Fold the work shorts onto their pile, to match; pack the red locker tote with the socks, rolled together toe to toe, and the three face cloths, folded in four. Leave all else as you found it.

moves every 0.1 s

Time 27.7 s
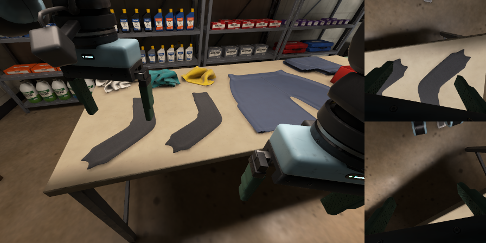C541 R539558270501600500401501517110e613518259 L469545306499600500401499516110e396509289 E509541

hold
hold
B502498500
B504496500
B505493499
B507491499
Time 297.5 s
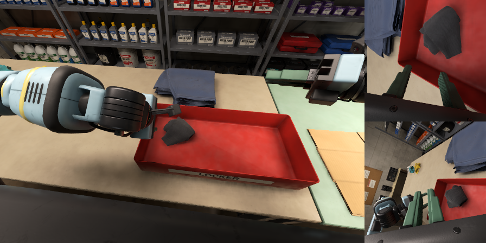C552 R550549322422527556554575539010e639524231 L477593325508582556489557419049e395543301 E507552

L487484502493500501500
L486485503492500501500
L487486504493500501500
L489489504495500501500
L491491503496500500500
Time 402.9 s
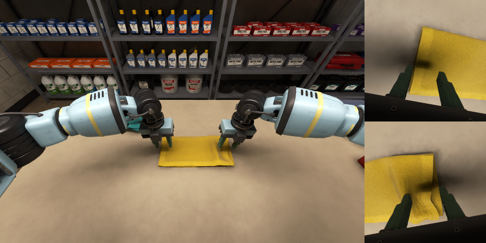C546 R546621331489599500599511499049e611552284 L482621332513599500599487498043e407561295 E500546

R499501500500501500500
hold
R500500500
hold
R501501500 L500502500
R501504500 L499504500
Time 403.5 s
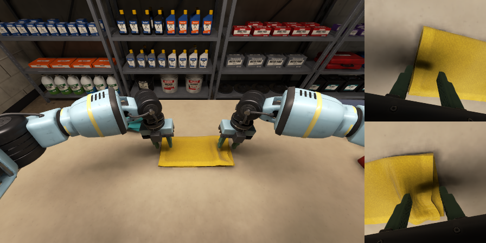C546 R546622331489599500599511499049e611552284 L482622332512599500599488499043e407562295 E500546

R502507499 L498507499
R502508499500500500503 L497509499
R502508499 L497509500
R502507499 L497508500
R502505500 L498506500
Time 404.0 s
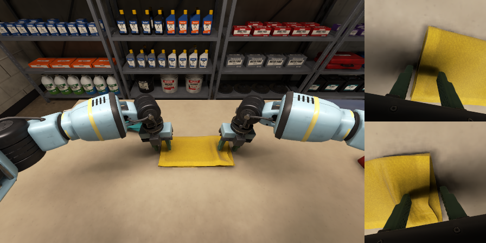C546 R547626331489599500599511499052e611554284 L480626332512599500599488498043e406564294 E500546

R501503500 L499505500
R500502500
hold
hold
hold
R500501500 L500502499
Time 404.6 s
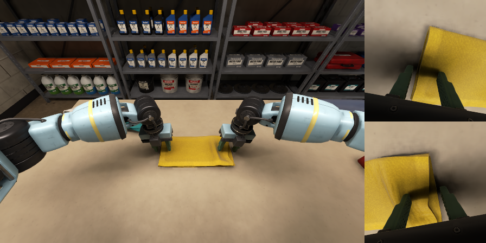C546 R547626331489599500599511499052e611554284 L480627332512599500599488498043e406564294 E500546

R500503500 L500503500
R500505500 L499504500
R500504500 L500504500
R500504500 L500505500
R500504500 L500504500
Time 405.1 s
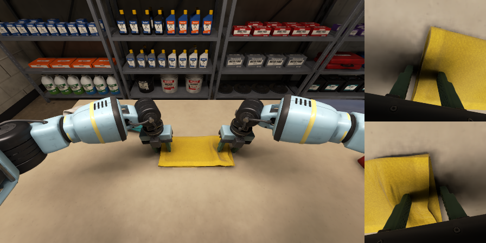C546 R547628331489599500599511499052e611555284 L480629332512599500599488498043e406565294 E500546

hold
L500502500
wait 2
R503503500500500501494
R504503500500500502488
R503503500 L500502500500500499500
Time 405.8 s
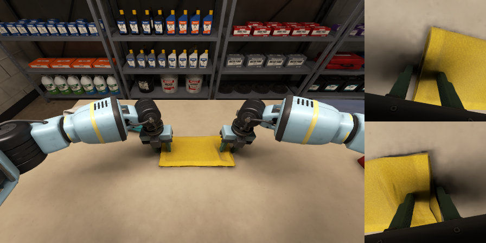C546 R548628331488599500599512499040e612556283 L480629332512599500599488498044e406565294 E500546

R502503500500500502492 L500502500500500499492
R500503500500500502500 L502502500500500499500
R498503500500500502495 L503502500500500498487
R497503500500500503500 L504502500500500497500
R497503500499500503495 L503502500500500497493
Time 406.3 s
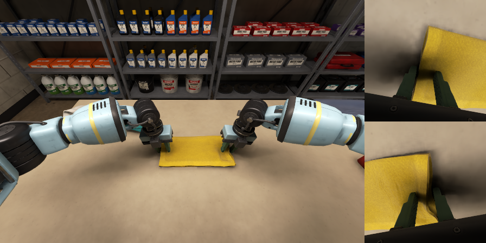C546 R548628331485599501599516499029e613556282 L481629332515599500599485498031e406566293 E500546

R495503500499500504500 L504502500500500497500
R496503500500500504495 L503501501500500496495
R495503500500500504500e502500498 L504502501500500496500
R496503500500500504497 L503502500500500496497
R496503500500500504500 L503502500500500496500
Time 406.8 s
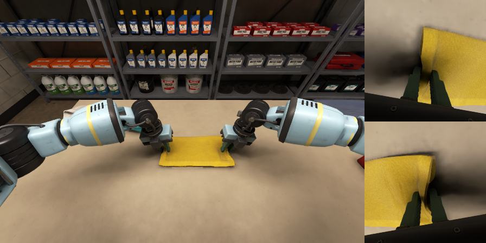C546 R546628331478597500597522498017e614557282 L483629332523597500597478499018e404567293 E500546

R498503500500500504497 L502502500499500496497
R497503500500500505500 L503502500499500496500
R497503500500500504496 L503502500500500496494
R497503500500500504500 L503502500500500496500
R498503500500500503495 L502502500500500497494
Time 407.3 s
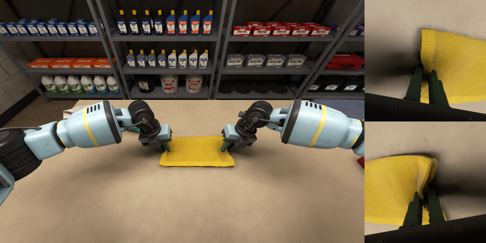C546 R545628331471596500596529499008e615558280 L483629332529596500596471499011e402569291 E500546

R498503500500500502500 L502502500500500498500
L501502500500500499494
R498502500500500501500 L501502500500500499494
L501502500500500499495
R498502500500500501500
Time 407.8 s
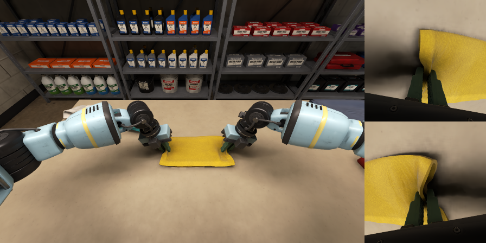C546 R545628331470595501595530499008e616558280 L484629332531595500595469499010e402569291 E500546

L500502500
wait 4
R499498500 L501498500
R498493500 L502493500
R496487500 L503486500
R496482500 L504481500
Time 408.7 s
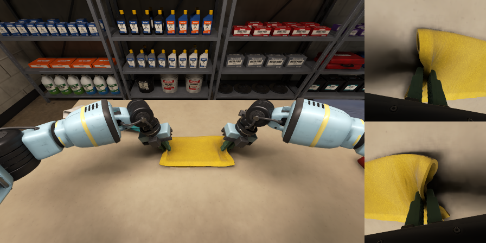C546 R544625331469595501595531498007e616557280 L485626331531595500595469499010e402568291 E500546

R497478500 L504477500
R499475500 L504476500
R499475500 L505475500
R499475500 L505475499
R499475500 L505475500
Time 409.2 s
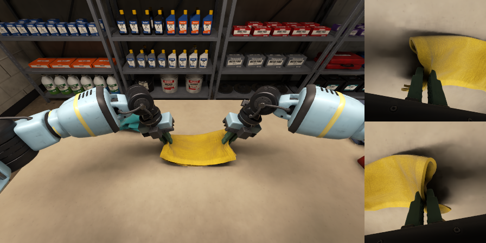C546 R543613331469595501595531499007e617552280 L487613332531595500595469499010e403562293 E500546

R499475500 L504475500
R500475500e500486501 L504475500
R500475500 L504475499
R500475500 L504475500
R499475500 L504475500
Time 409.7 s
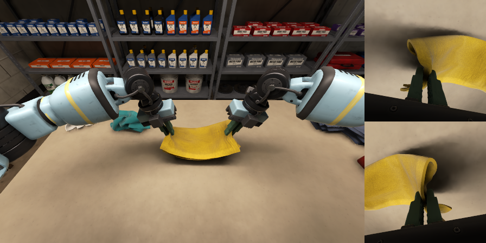C546 R543600331469595501595531499007e617546280 L489601332531595500595469499010e405556295 E500546

R500475500 L504474500
R500476500 L504476500500501500500
R500478500 L504479500
R499482500 L503482500
R499486500 L501486500
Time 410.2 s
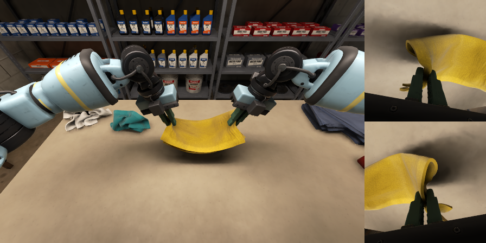C546 R543587331469595501595531498007e617541280 L491587332531595500595469498010e407550297 E500546

R500490500 L501491500
L501496500e501494501
hold
hold
hold
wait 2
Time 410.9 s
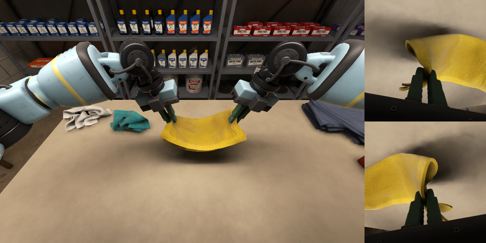C546 R543584331469595501595531498007e617540280 L492585332531595500595469498010e407548297 E500546

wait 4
E496499
E478494
E449485
E414474
E384465
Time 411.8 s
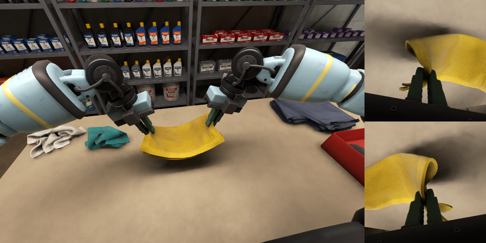C542 R518586337470595494593531520007e602541305 L468586326530595507593469520010e394549273 E487542

E363458
E354455
E357456
E371461
E397469
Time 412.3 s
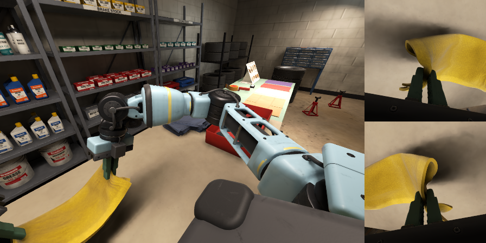C530 R446590324481595476560531574007e531546351 L414591284519595524560469574010e389554196 E448530

E432480
hold
hold
hold
hold
hold
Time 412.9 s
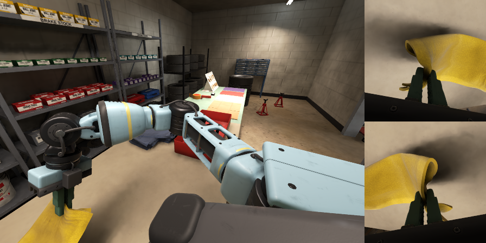C526 R424592308487595472541531586007e501548355 L402593262513595528541469586010e399556171 E434526

hold
R500499500 L500499500
R500496500 L500496500
R500492501 L500492500
R500490501 L500490500
R500490501 L500490500
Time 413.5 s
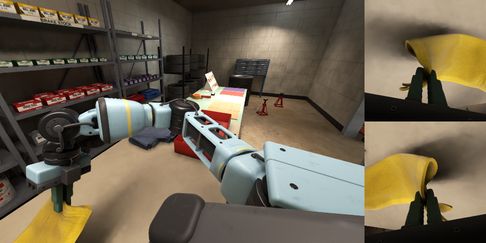C526 R424589309487595472541531586007e501546355 L402589262513595528541469586010e399554171 E434526

R500490500 L500490500
R500491500 L500491500
R501494500 L500494500
hold
R500500500
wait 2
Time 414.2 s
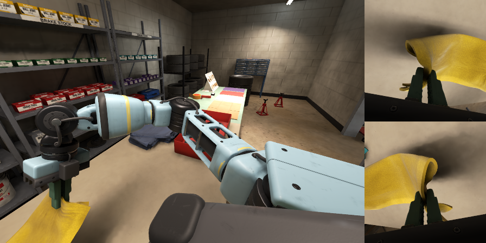C526 R424586309487595472541531586007e501545354 L402586262513595528541469586010e399553171 E434526

E509504
E532514
E564529
E598544
E624555
